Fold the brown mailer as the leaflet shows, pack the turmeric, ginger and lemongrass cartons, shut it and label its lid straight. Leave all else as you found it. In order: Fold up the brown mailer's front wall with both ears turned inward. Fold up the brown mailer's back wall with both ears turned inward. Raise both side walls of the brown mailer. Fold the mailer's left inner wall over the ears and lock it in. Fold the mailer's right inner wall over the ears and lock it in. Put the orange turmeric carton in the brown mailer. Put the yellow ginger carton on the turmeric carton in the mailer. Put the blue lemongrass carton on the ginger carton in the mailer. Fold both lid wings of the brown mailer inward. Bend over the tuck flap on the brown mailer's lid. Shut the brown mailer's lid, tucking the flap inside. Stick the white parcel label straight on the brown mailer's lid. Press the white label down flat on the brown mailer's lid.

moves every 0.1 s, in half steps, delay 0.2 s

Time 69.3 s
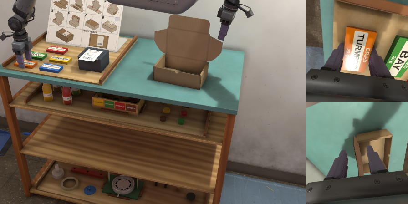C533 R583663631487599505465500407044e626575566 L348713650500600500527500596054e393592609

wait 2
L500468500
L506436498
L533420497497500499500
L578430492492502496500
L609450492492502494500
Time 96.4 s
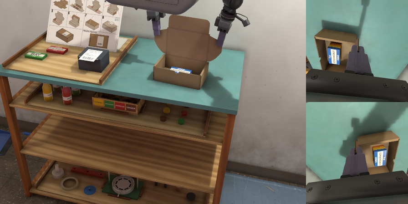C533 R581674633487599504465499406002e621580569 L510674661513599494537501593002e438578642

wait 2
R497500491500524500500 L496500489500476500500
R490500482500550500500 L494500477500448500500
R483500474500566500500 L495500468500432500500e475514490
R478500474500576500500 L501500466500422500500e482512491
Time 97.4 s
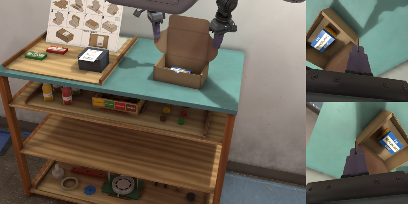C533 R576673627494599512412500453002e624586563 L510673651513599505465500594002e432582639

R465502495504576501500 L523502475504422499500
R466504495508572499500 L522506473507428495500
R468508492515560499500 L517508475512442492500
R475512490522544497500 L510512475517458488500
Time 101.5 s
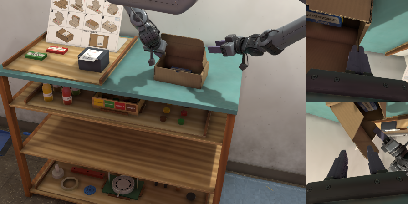C533 R569663608435534568435522427044e641586511 L514686633525570567406501534002e452585640

R486490509545458489500e492508549
R489494506537464489500
R491496503527474493500
R497498503514488497500
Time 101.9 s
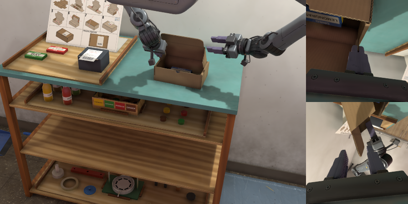C533 R565662609417519552464554424044e640588521 L514686633525570567406501534002e452585640

R498500501504496499500
hold
R500500500
R494502502498500501482
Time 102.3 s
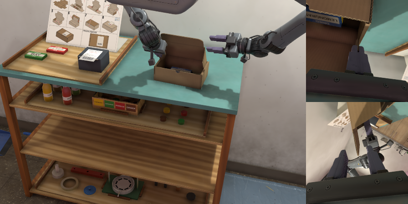C533 R565661610413516546473562426044e639589525 L514686633525570567406501534002e452585640

R479504514
R464506523
R459508527498498501500
R464508523498498501461
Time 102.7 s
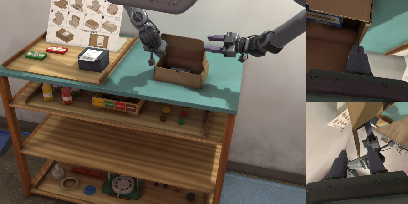C533 R562662612413516546472561426044e638590527 L514686633525570567406501534002e452585640

R479504514
hold
hold
hold
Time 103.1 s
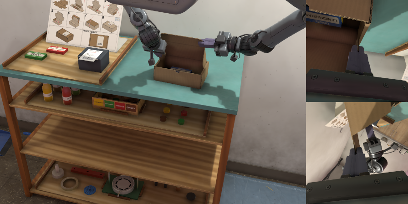C533 R555663616412516545473560425002e635593532 L514686633524570567406501533002e452585640

hold
L501500497500500500524
L503500497500498500500
L501490491496498501500
L497476484492502503540
L484454478488512508540
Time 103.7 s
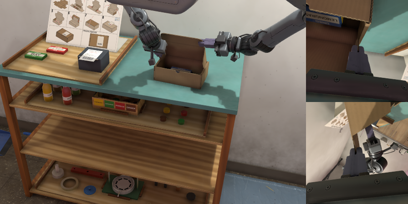C533 R555663616412517544473560425002e635593532 L514686633524570567405501533002e451586640

L471442478484526516540
L463460502483540523540
R500502500500500500500 L460482525481552526540e422444500
L461498535481558526529
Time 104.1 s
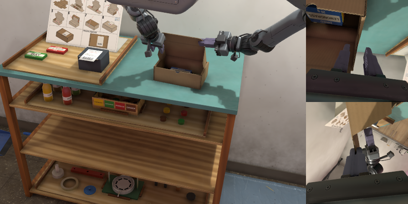C533 R555662616412516545473561425002e636593532 L510677629524578558409497542040e434585638

L466504535483558525500
L474514530484560522500
L486520528486560520500
L501528521488562515500e506492504
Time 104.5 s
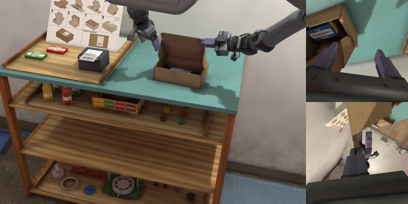C533 R555662616412516545473561425002e636593532 L502676635528589536436490576083e420572639

R499506496502500499500 L513536514488564508500e517506505
R493522479517500494500 L528544507489564504500
R487540462534500488500 L540548505491564499500
R484558453543500485500 L544552499492566494500
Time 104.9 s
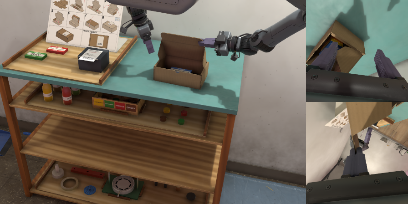C533 R555663616412516545474562426002e636593532 L501682639529595513480493598083e421569640

R484568453547500484500 L540550501492560494500e556536504
R486570458549502483500 L525538500495536498500
R488570466547502484500 L508524497497512499500
R491564474547500484500 L497516499
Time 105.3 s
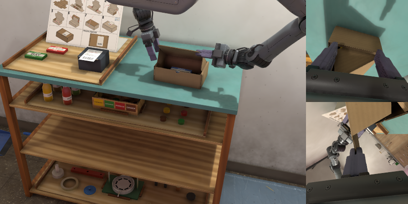C533 R552673607413511549482584449002e632600529 L510693640532594491528500596083e434575642

R494554483551500482500 L497512499
R497536491553502482500 L500516494
R499518498555502481500 L496520489
R501504504557502480500
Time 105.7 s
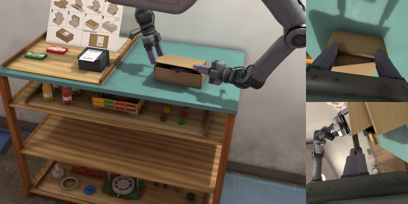C533 R550687601414503552494599484002e621612528 L511697640532594488534501594083e436578641

R503494509559502480500 L494520487
R505482515559502480500
R507476519551502482500
R505482513532502489500
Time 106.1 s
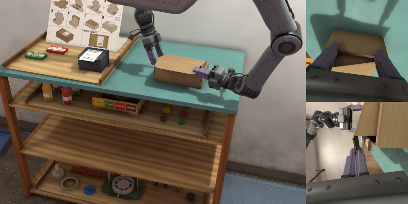C533 R550689602414495551509596526002e613619529 L512697640534593488533500594083e436579641

hold
R500498500503500501500
R499498498
hold
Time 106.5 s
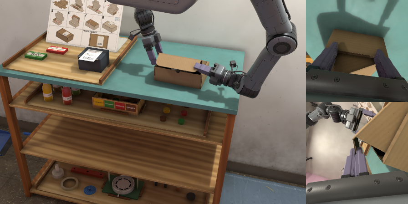C533 R551686605414490550518586548002e611620532 L512697640534593488533500594083e436579641

R500498500504502499500
R503490509523502492500
R507482521544500487500e467516520
R509482525552500484500e453522525
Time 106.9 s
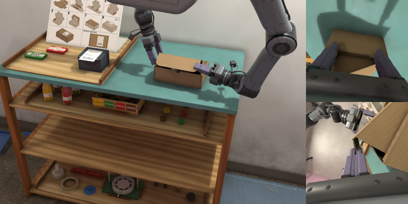C533 R552686605414490549518585549002e611620532 L512697640534593488533500594083e436579641

R508486523549500483500
R506490517536502488500
R503492509
R499490498484500508500
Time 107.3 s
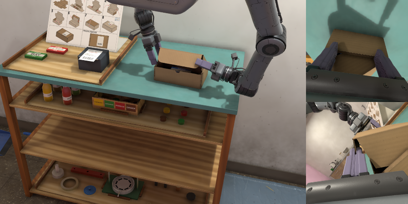C533 R553682610412484544527561574002e603623536 L512697640534593488533500594083e436579641

R496488489457500517520
R495492487467500514500
R497498492489500506500
hold
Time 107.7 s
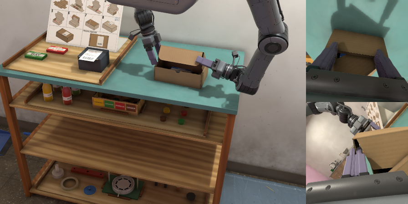C533 R554680611413485547525569568002e608621536 L512697640534593488533500594083e436579641

R499500496500500500500
R499500498
R503500497494500502504
R511492488470500510500
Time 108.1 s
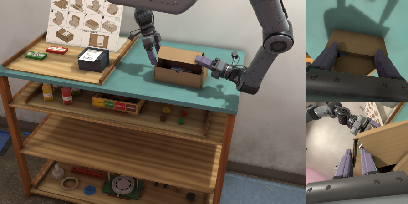C533 R553680610413486547523573564022e609620536 L512697640534593488533500594083e436579641

R526482476443500518540
R548468456440504510540
R559452444449508499530
R536442458458516489500
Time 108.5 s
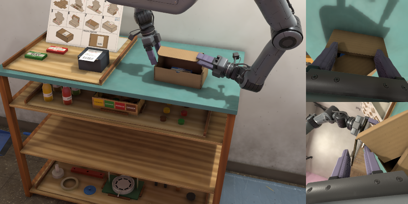C533 R556677608414490550517587546040e618614534 L512697640534593488533500594083e436579641

R502440476466524480500
R477446493465532478500
R462460513461544484500e523464450
R454474531457552492500e500508468
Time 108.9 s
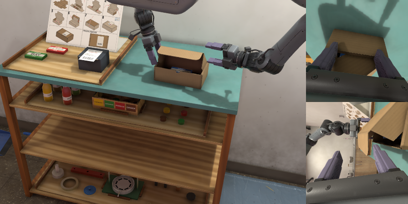C533 R563666601422514561527596512070e640588526 L512697640534593488533500594083e436579641

R452484538456556496500e487528511
R452490546459560497500e475542551
R452496544458562500500e459554576
R455498541460558499500
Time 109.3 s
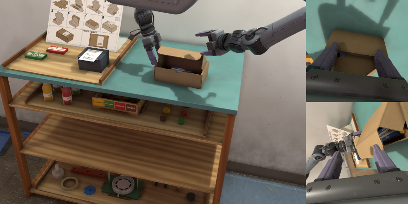C533 R554659607450542576531590470070e641586522 L512697640534593488533500594083e436579641

R462498537466550499500
R466500531470544500500
R469500528472540499500
R472498529476538498500e402612485
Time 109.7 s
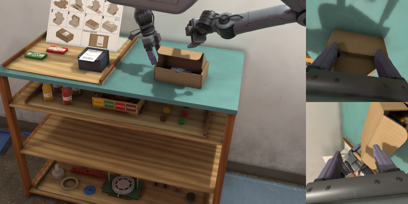C533 R543658617483564575510576436070e631597539 L512697640534593488533500594083e436579641

R477498525476536498500e377620469
R476500523477534500500e366598481
R478500527477536500500e374564508
R475500526477536500500
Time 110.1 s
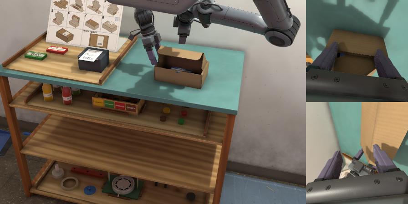C533 R536657623504578563490563423070e609619539 L512697640534593488533500594083e436579641

R482500515485522499500
R495500504
hold
hold
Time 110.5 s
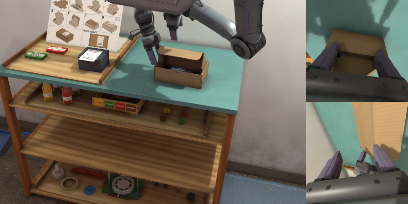C533 R531657629516587547471550418070e586628542 L512697640534593488533500594083e436579641

R499500496
hold
hold
R498502494
hold
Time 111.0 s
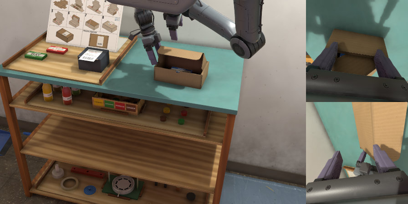C533 R531657629517586547471550418070e586628542 L512697640534593488533500594083e436579641

hold
hold
R495526485504500499500
R490554472508500497500
R493564467509500497500
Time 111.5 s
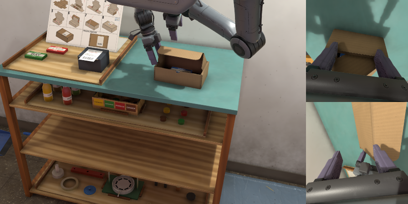C533 R531657628517586547471550419070e586628542 L512697640534593488533500594083e436579641

R491560469509500497500
R499552484506500498500
R502544499
R503542503
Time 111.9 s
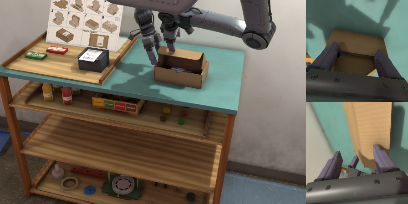C533 R529669623519582554472557423070e597621549 L512697640534593488533500594083e436579641

R505540507
R508532516
R510524524500500500468
R506522513
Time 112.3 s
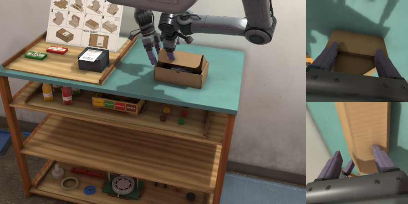C533 R530678624519582554472557423070e598619552 L512697640534593488533500594083e436579641

R502524499
R501516496
R501508497
R501512496
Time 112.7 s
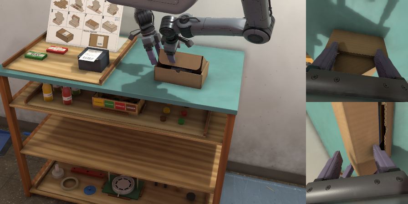C533 R530683626519582554472557423065e597619553 L512697640534593488533500594083e436579641

R499522490
R497526486
R496528482500500500506
R494528477
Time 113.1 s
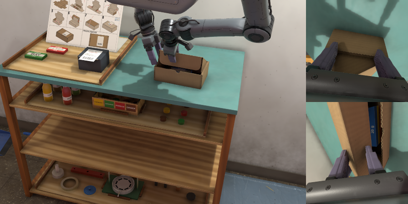C533 R530686625519582554473557423040e597618554 L512697640534593488533500594083e436579641

R492526471
R491522469
R490522470
R490526472
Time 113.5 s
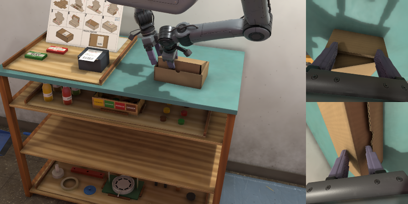C533 R529692621519582555473558423040e596618555 L512697640534593488533500594083e436579641

R493530475
R497530484
R497526492
R498518494
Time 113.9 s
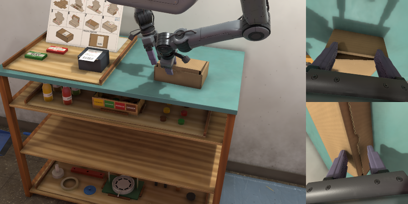C533 R527697616519581555473558423046e595618556 L512697640534593488533500594083e436579641

R498510494
hold
hold
hold
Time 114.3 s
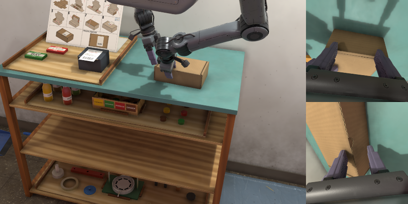C533 R527701616519582555473558423046e594618556 L512697640534593488533500594083e436579641

R499474498492500503492 L497506497
R505444502486500503460 L495492504503500501460
R534436512481502500460 L475476502512496485460
R560442520478504499460 L450462496523494469460
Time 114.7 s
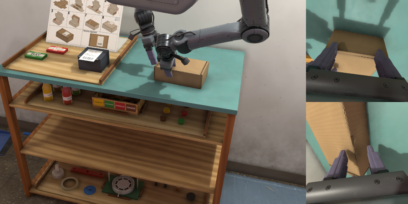C533 R527697616518584551472555421046e594619554 L511697640533594488534500594083e436579641

R576454524477504500464 L429484484529490460500
R593468531477502502500 L425518479533486455460e385528432
R605478535480502505500 L414532479539480461465
R606480537484502510500 L406524480547476471500
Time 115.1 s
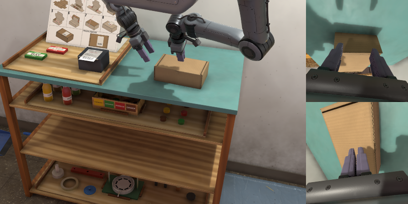C533 R541685621519591536470540413000e593628538 L500693638554584506525476594054e415577635

R596484532487500511500 L399512478555472483500
R578492524489498512500 L397502477561466494500
R554496515494498508500 L403496477557466499500
R526498508 L421492479547472503500
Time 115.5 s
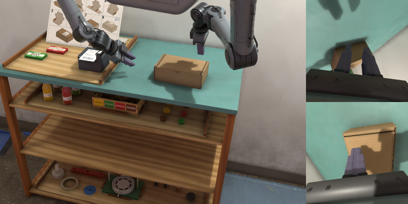C533 R562681627511596524468527409000e579634529 L479698634563563545502440580026e400588619

R506498504500500500500 L435492484540476505500e519566451
L442490486536476507500e510562437
R499500503 L447492487534478505500e484552406
L446496485529482505500e471540387
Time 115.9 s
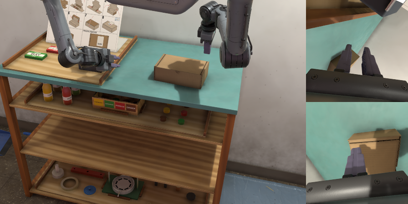C533 R567681628508597523468524408000e574634530 L463696630550544575491417555026e400603606

L445496487530484507500e475530386
L446494491530486507500e487528388
L439496489530486507500e499526386
L416498489536486511500e515526378
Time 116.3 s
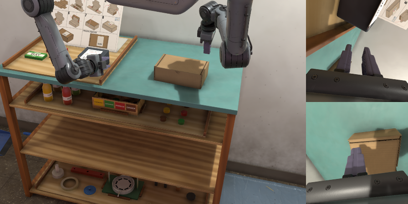C533 R567681629508597523468524408000e574634530 L451695627537527589489406533026e395612584

L399500489537490515500e533530383
L408502490531492515500e543528409
L432504494521494512500e543526441
L468502498e527516474
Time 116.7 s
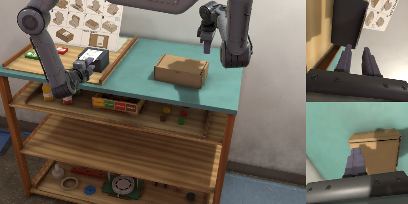C533 R567681629508597523468524408000e574634530 L432694624528506596496400507026e398618559

L492500501503500501500e509504495
hold
hold
hold
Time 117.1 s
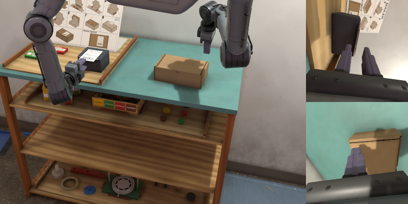C533 R567681629508597523468524408000e574634530 L426695623527500596500400500026e404622551

hold
R501500502
R501500504
hold
hold
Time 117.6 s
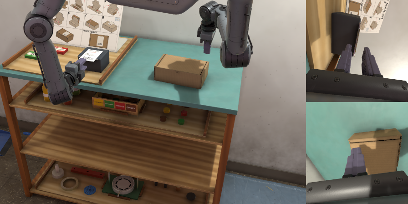C533 R567681629508597523468524408000e574634531 L426695623527500596500400500026e404622551

hold
L505500520500500500490
L511500537e498500505
L512498547e497500503
L511500538e498500505
